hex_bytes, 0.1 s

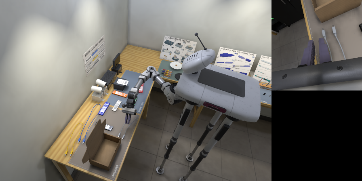R -2 1150 797, -14 68 -72, -90 22 38, 11. Base. Camera 1276, 4 70 71, 100 -6 0

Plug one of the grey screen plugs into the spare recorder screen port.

7CD81C8658067F280EEF3800800800
